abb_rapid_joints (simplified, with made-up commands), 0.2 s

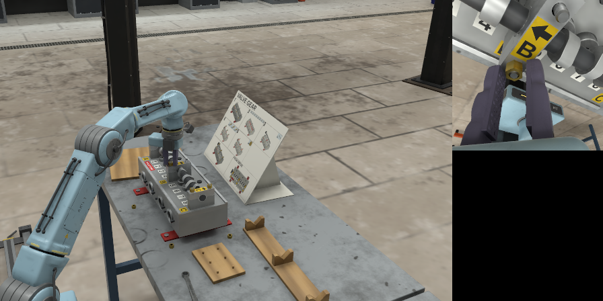R joints -38 41 -3 55 -30 102 138, 557 371 181, 0 -1 -100, 73 -69 0, 20. Torso joints 438. Base. Camera 83 -1005 922, 39 81 -43, 90 -43 1
MoveAbsJ [-38.2,41.1,-3.1,55.1,-29.8,101.7,137.6], v10, fine, tool0;
g_MoveTo 20.4;
Set_torso [437.7];
Set_base [0.0,0.0,0.0];

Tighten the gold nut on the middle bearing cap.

MoveAbsJ [-36.2,41.8,1.5,53.6,-33.0,102.7,115.4], v100, fine, tool0;
Set_base [0.0,0.2,0.0];
